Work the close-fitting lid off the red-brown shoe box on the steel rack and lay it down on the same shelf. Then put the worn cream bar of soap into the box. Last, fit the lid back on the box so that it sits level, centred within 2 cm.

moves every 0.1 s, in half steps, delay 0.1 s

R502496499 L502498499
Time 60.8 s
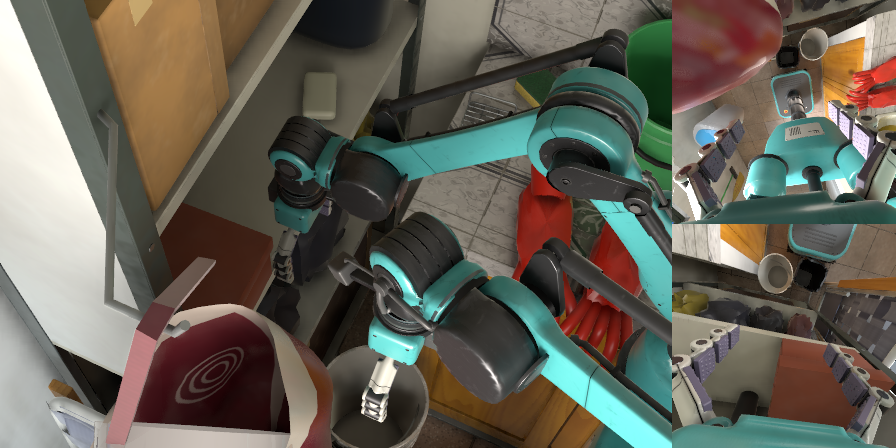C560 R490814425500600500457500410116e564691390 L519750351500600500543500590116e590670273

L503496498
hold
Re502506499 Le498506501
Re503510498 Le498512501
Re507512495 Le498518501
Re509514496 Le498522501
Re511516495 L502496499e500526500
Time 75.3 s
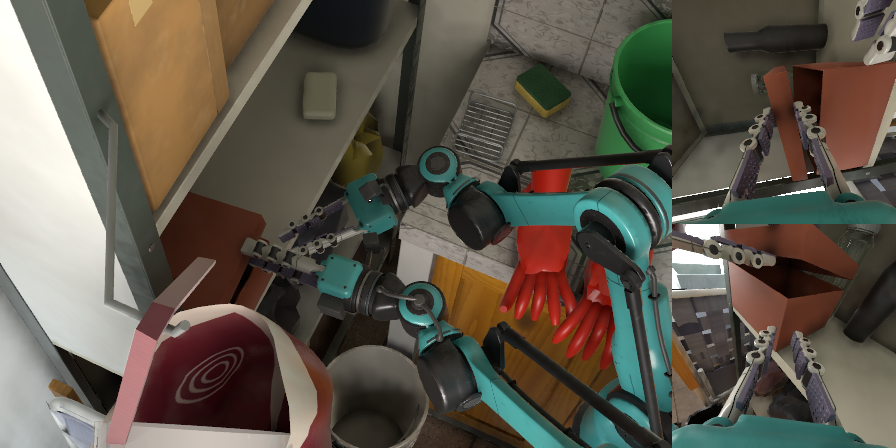C560 R487829435410526465463500593025e590747398 L474805415410513541517598506031e568741310

R553464539 L518518502490500528500
R541466532 L517514500491500523500
R526476521 L511508498
R514484510
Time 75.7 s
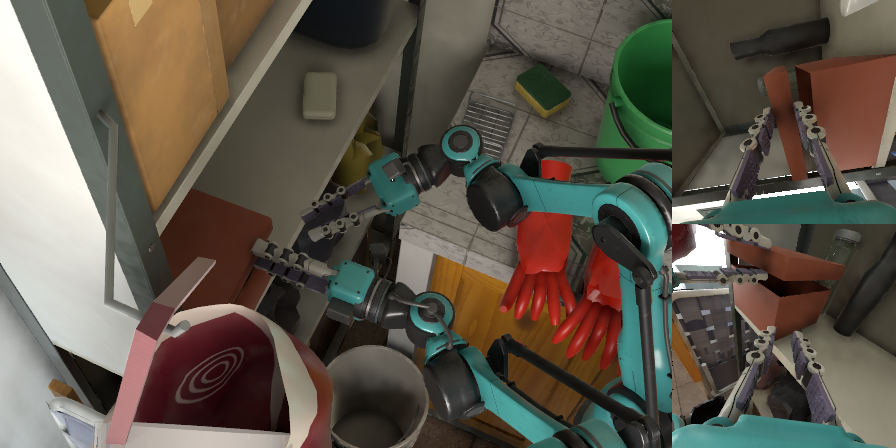C560 R495824441410526465463500593025e595745398 L477808416408502540502600501031e565744317

R507490503
L501498497498500501500
hold
hold
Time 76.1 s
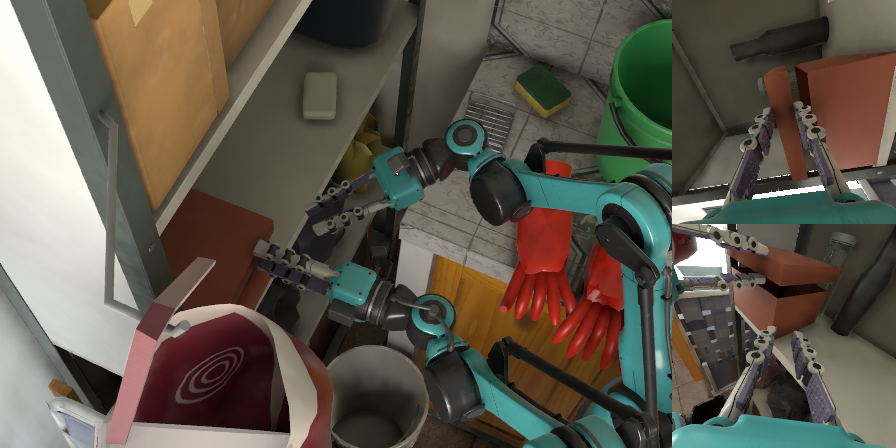C560 R496823442410526464463500593025e596745398 L477809415408501540501600500031e565744319

L501496497501500502500
hold
hold
hold
R509496520501502494503 L513496515
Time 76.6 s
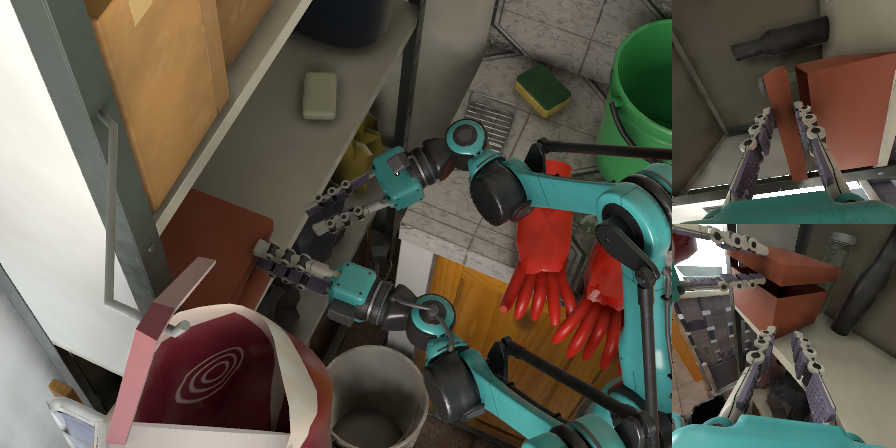C560 R496823442410526464463500593025e596745398 L477809416408500540500600500031e565744319

R517498549502506489509 L526496538
R529498585504510481500 L544494567
R537498610505514472505 L557494590500502500500
R541498627506516469500 L564494604
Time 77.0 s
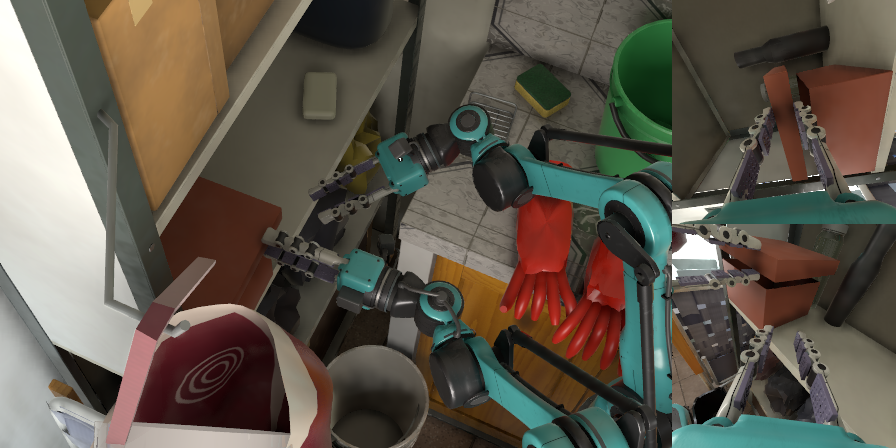C560 R499823451411533468466502594037e597745399 L481809423408500540500600500031e566745322

R543498633506516467506 L569494611500504500500
R541498637508518466500 L568494613500504500500
R536500640508518463511 L568494613500506500500
R524502641509520460500 L568494613
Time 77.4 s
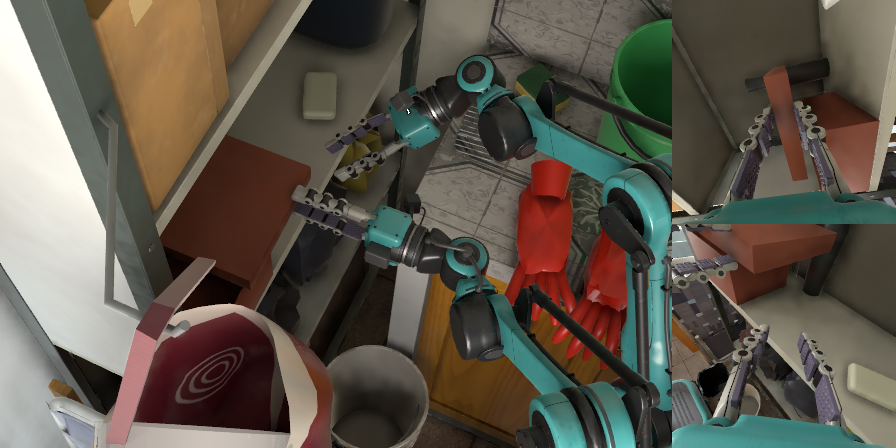C560 R506824477418552478477504597056e599747404 L493808444409501541501600499031e569751333

R513504639508522458527 L568498611500504500500
R497506630508524456500 L563522600500504500500
R484508622508524456538 L552552583
R468510609511522456500 L532586551
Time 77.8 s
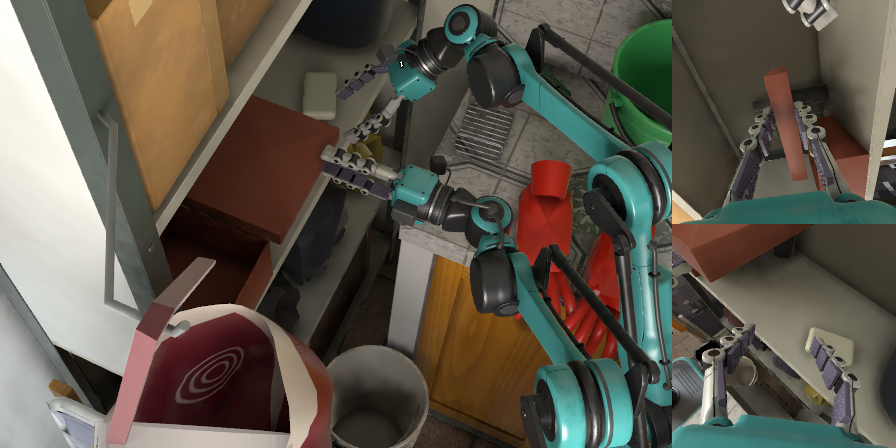C560 R507826499431572489489505599094e595753412 L503811461410501543501600499031e572759344

R459512596511522459522 L516610523
R460510576510518464500 L504622502
R467506554508514473500 L502618496
R480502531506510484500 L501600494
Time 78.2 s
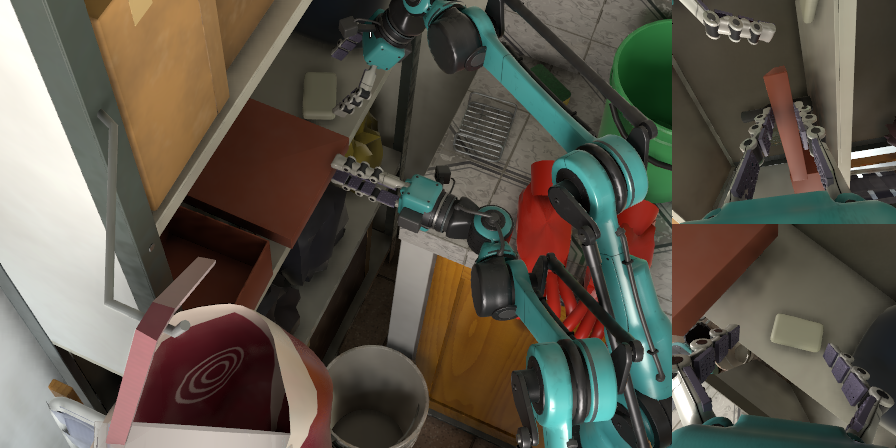C560 R501828513446584498499502600116e588761419 L505828464410501544500600500031e572768352

L501576494
L501552494
L501532494
hold
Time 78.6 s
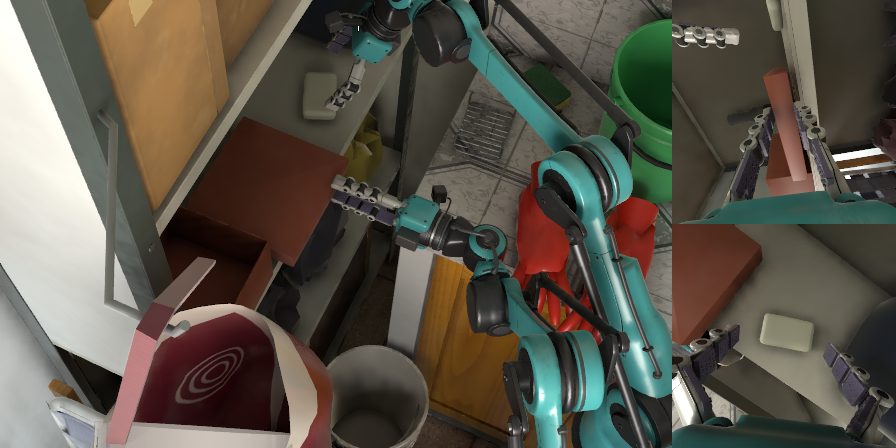C560 R500828516450587501502500600116e585765422 L505841464410501544501600499031e571776358

L501504497
hold
hold
hold
R496512501 L501496497500500500515
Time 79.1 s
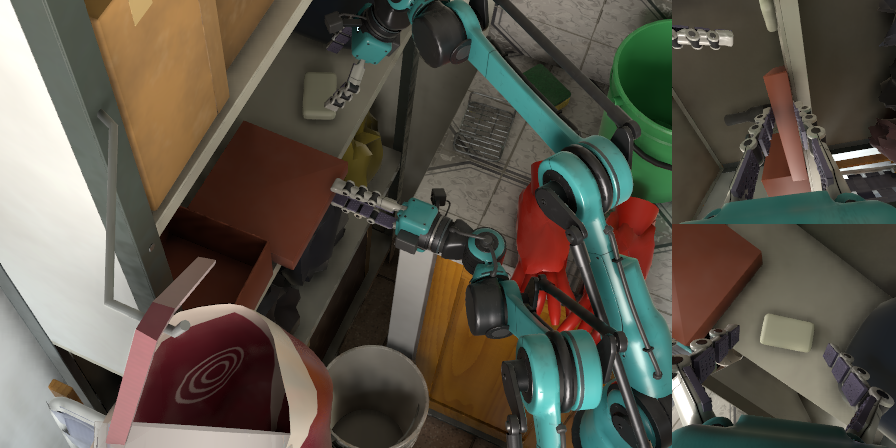C560 R499828515450587501502500600116e585765421 L505843464410502544501600499031e571778359

R491528504
R484548509
R481556508 L505496497
R483552507 L519496489
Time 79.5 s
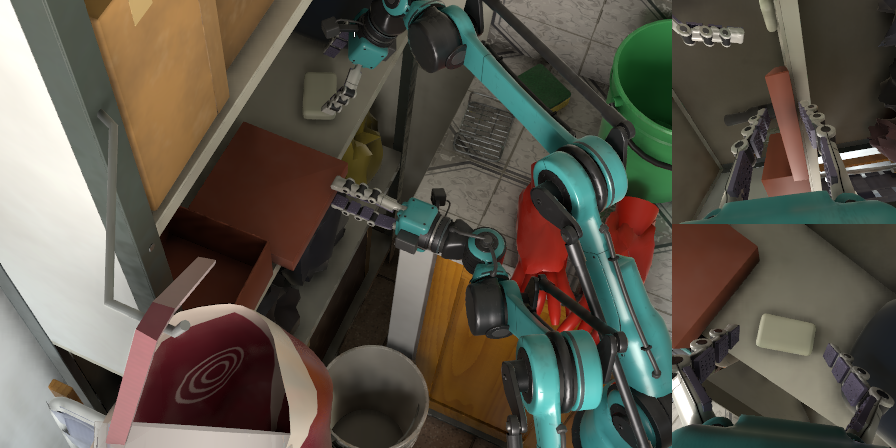C560 R498834517450587501502500600116e584767423 L505843464410502544502600499046e571778359

R486544505 L535496476
R491532501 L537494455
R496524501 L525494434
R497512499 L495496411
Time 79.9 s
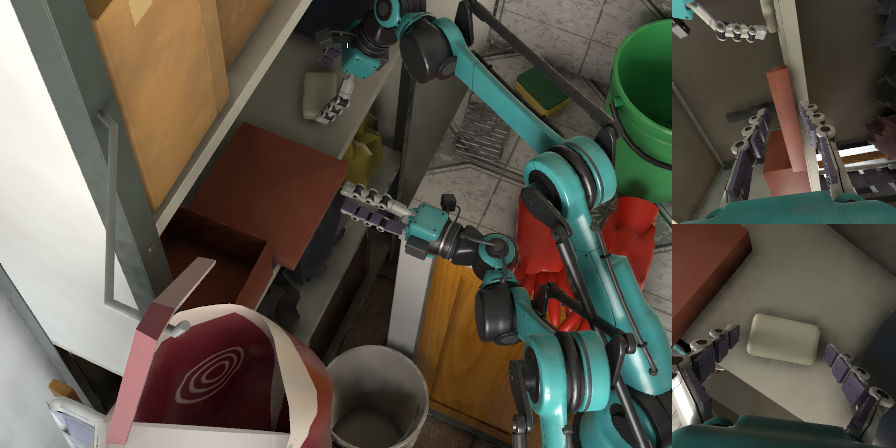C560 R495842518450587501502500600116e581771425 L510843460410502544501600499046e573776358

R499504498500500500479 L469496395501498502500
L453496389
L451496393
L461496411
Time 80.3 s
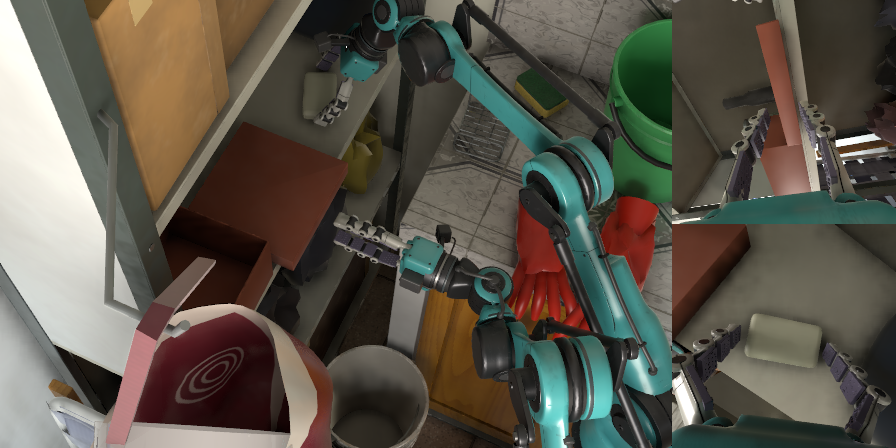C560 R495843518450587501502500600100e581772426 L504843442410501543501600500046e570768352

L470498431501498502500
L482498456
R501496497500500500495
hold
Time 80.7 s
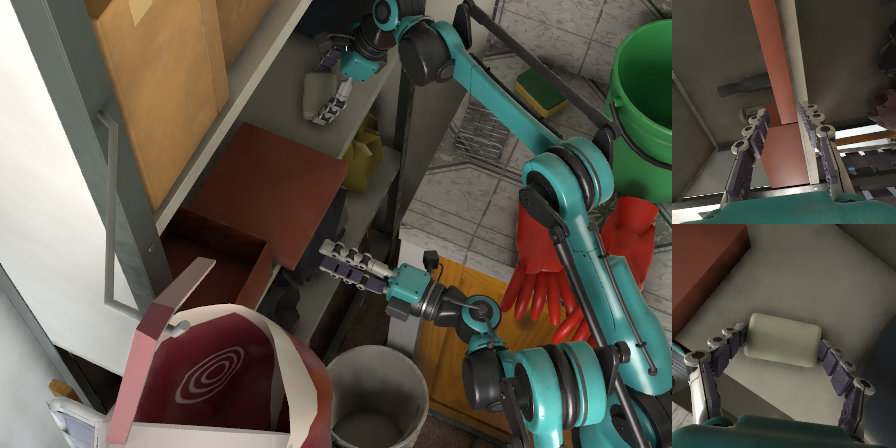C560 R495843518450587501502500600099e581772426 L500843433410500543500600500046e568767350

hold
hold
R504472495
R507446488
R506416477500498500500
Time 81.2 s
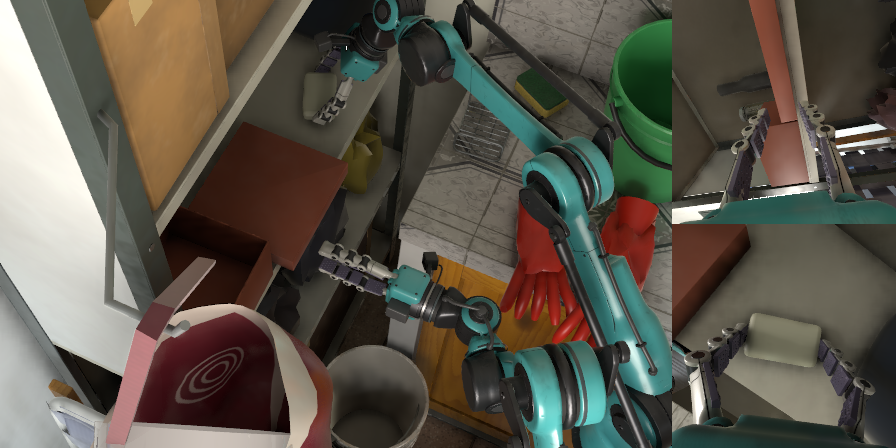C560 R495843518450587501502500600099e581772426 L500843433410500543500600500046e568767350

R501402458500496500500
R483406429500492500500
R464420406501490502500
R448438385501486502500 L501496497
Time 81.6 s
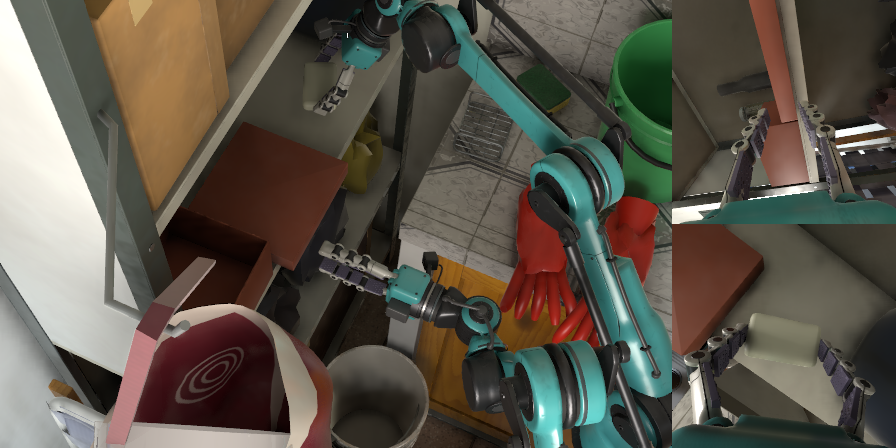C560 R495829513450587500500500600099e583766421 L500843433410500543500600500046e568767350

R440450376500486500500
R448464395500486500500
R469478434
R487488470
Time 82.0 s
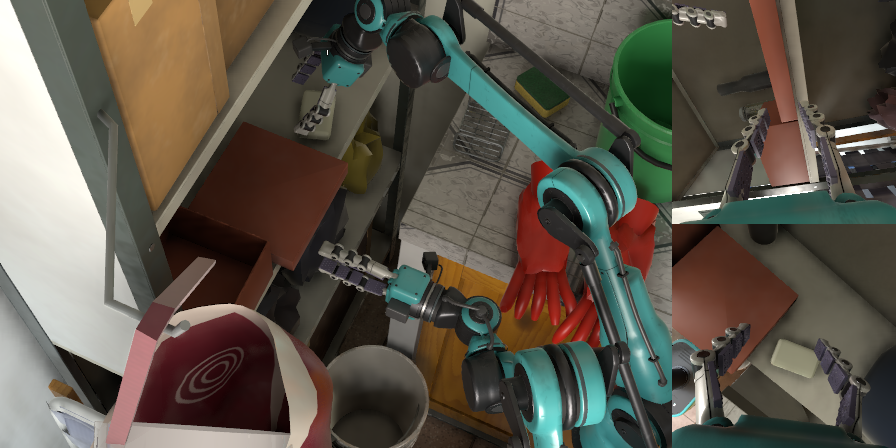C560 R486821494451587497493500600094e582757411 L500843433410500543500600500046e568767350

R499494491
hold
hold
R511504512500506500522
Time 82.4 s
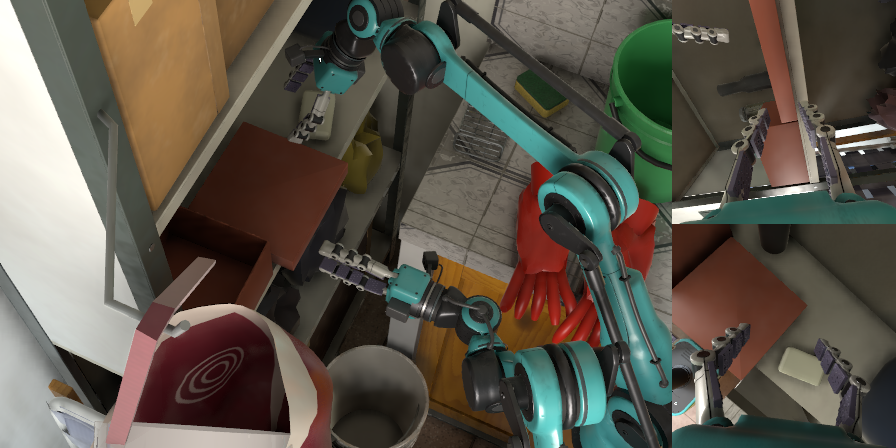C560 R484820491450587496491500600094e582756409 L500843433410500543500600500046e568767350

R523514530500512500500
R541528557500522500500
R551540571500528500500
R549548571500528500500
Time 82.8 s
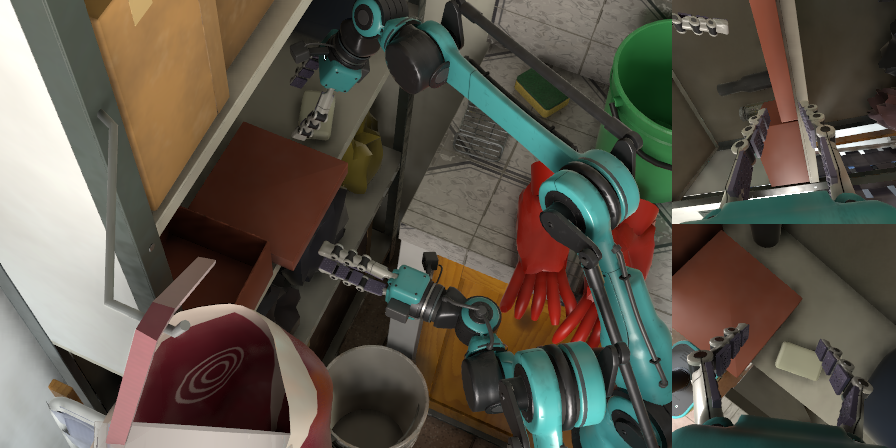C560 R488823497450587499499500600114e583757412 L500843433410500543500600500046e568766350

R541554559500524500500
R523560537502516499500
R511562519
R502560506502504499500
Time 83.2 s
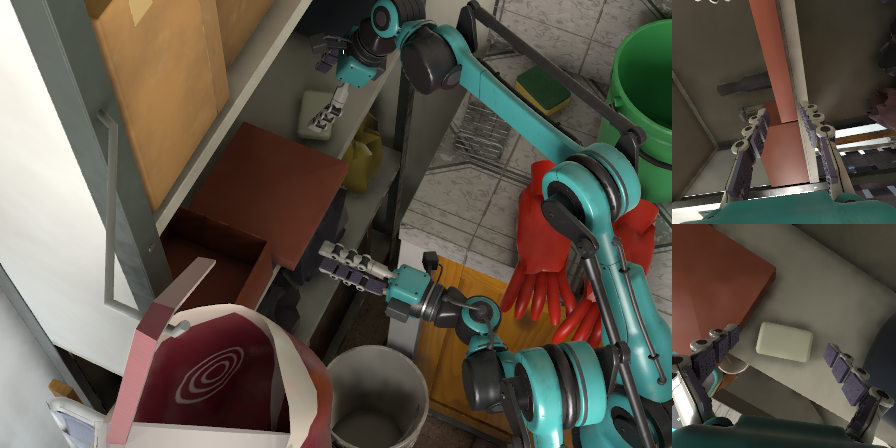C560 R494833507450587505511500599116e584760415 L500843433410500543500600500046e568766350

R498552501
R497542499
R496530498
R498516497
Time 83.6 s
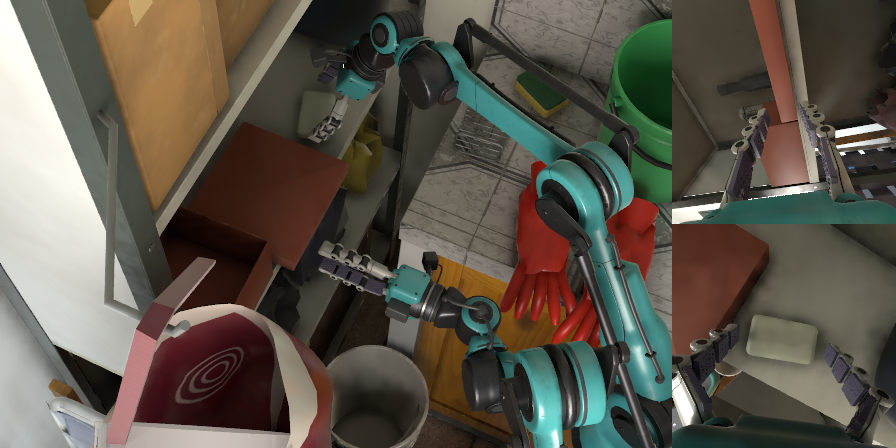C560 R494841507451587506512500599116e583761416 L500843433410500543500600500046e568766350

hold
hold
hold
R501496497500500500478
hold
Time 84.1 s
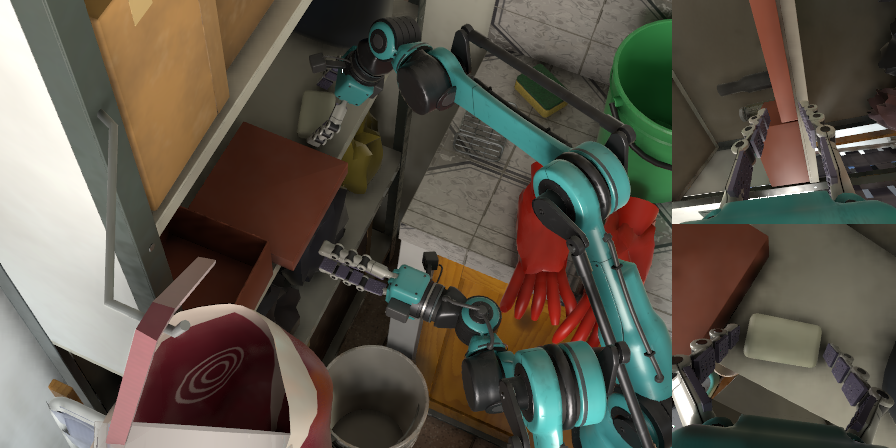C560 R493844507451587506512500599116e582762417 L500843433410500543500600500046e568766350

hold
hold
hold
hold
R501496497500500500493
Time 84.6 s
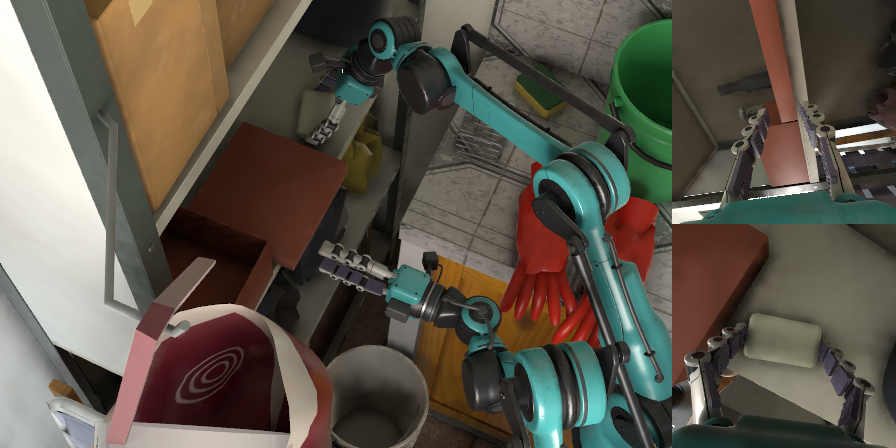C560 R493844507451587506512500599099e582762417 L500843433410500543500600500046e568766350

hold
R501496497501500502504
hold
hold
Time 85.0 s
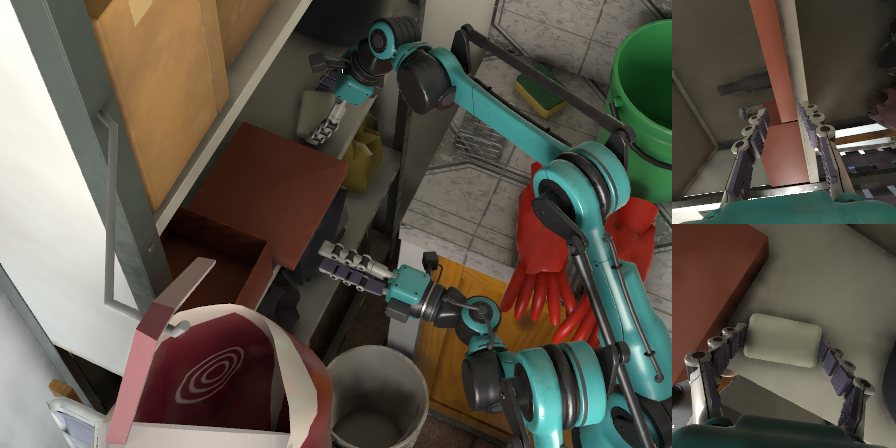C560 R493844507451587506512500599099e582762417 L500843433410500543500600500046e568766350

hold
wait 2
R505472494
R507446488
R506416474500498500500
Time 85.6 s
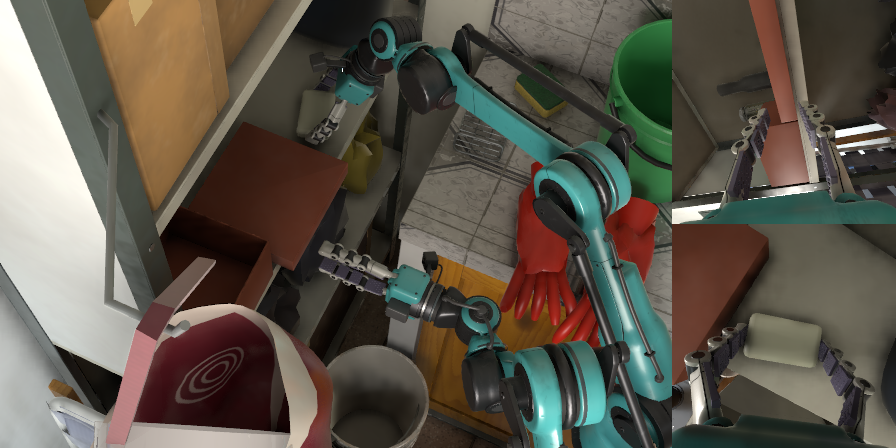C560 R493842507450587506512500599099e583762417 L500843433410500543500600500046e568766350

R501400458500496500500
R481404430500490500500
R463416407500484500500
R446434386500480500500
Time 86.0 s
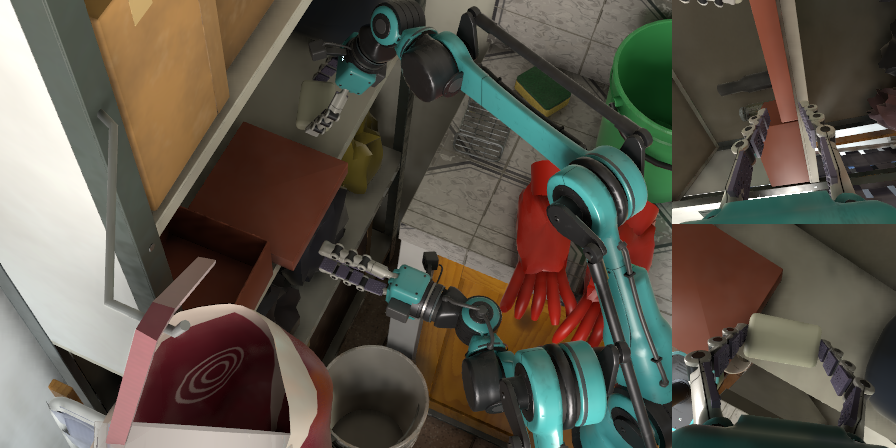C560 R492828500450587505509500600099e585756411 L500843433410500543500600500046e568766350

R440444376500478500500
R436450372500476500500
R436452372498476501500
R435452370498476501500
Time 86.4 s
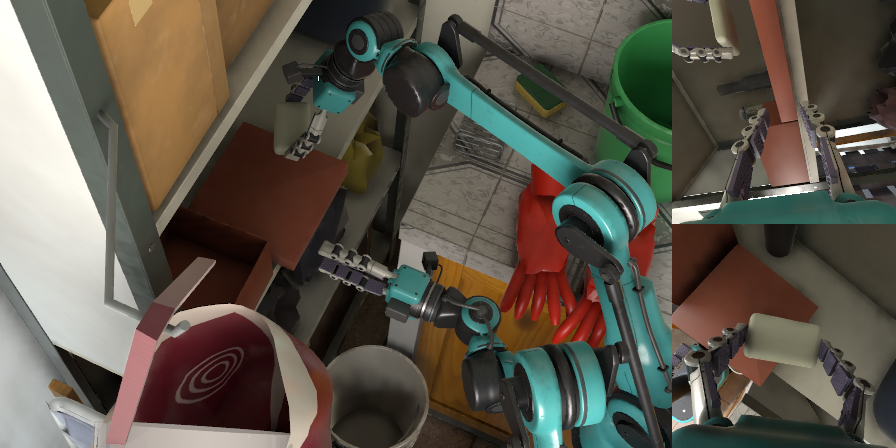C560 R481818478451587498495500600099e585750400 L500843433410500543500600500046e568767350

R433454371498476501500
R432456372500476500500
R429462372501478502500
R426470374499480503500
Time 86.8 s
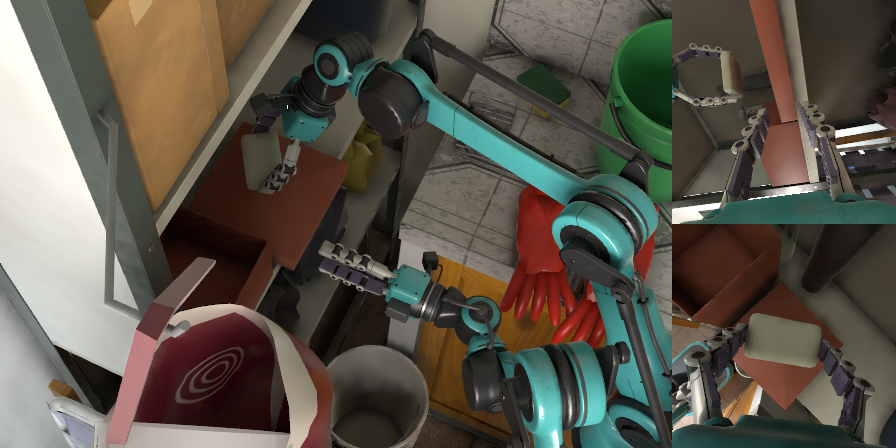C560 R470812458451587491482500598099e583748394 L500843433410500543500600500046e568767350

R420476376498482501500
R415484379498484501500
R410490380500486500500
R409494381501488502500
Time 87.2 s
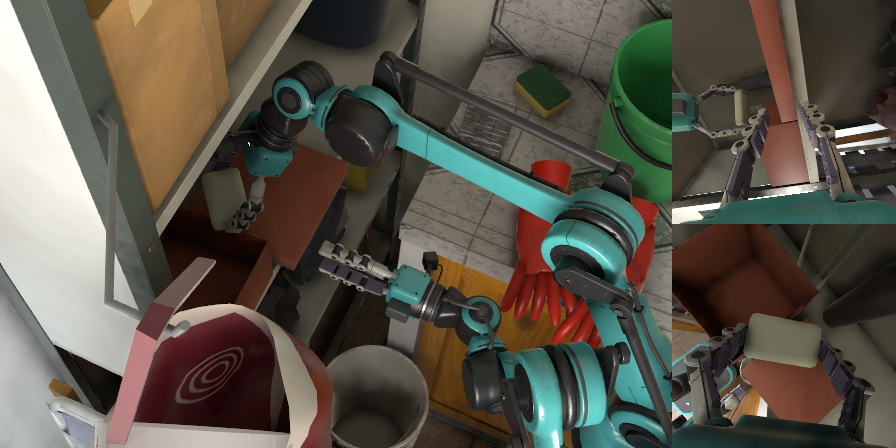C560 R458809440452587487474500596099e579749390 L500843433410500543500600500046e568767350

R409498381501488502500
R413510383498488501500
R418528391498488501500
R433564413498490501500
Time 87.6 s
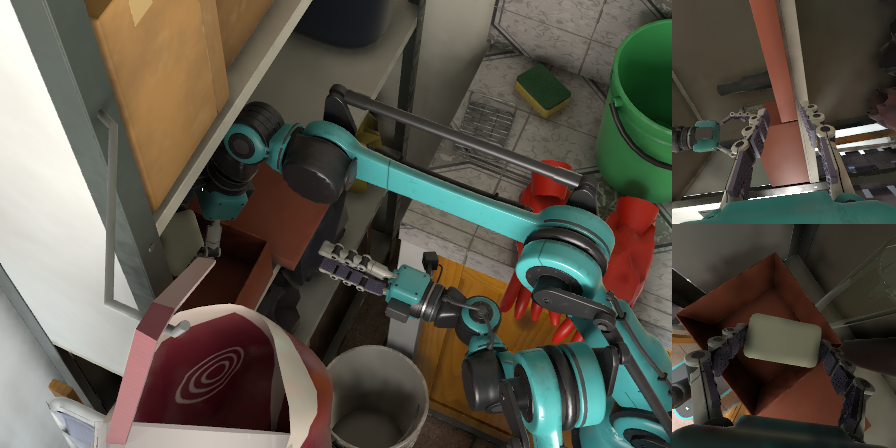C560 R441811419453587483466500594099e569753386 L500843433410500543500600500046e568767350

R453598438
R476620465
R490626482500498500500
R500606493
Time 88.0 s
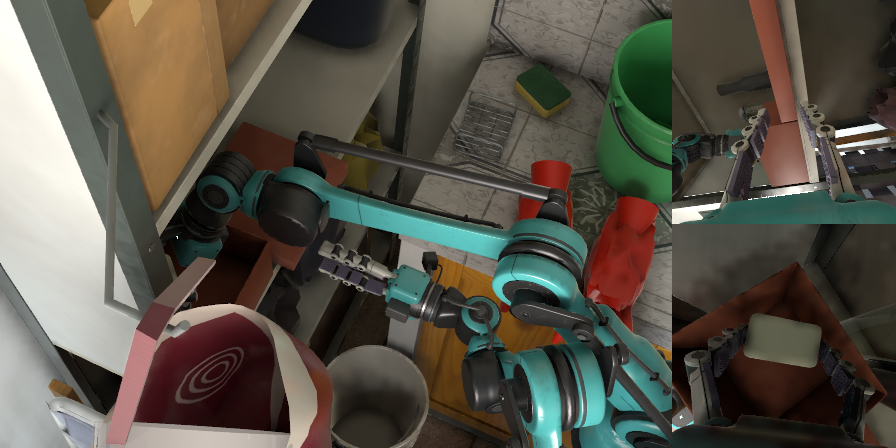C560 R435829411453586482464500593099e564757385 L500843433410500543500600500046e568767350

R502584496
R503556498
R503538498
hold
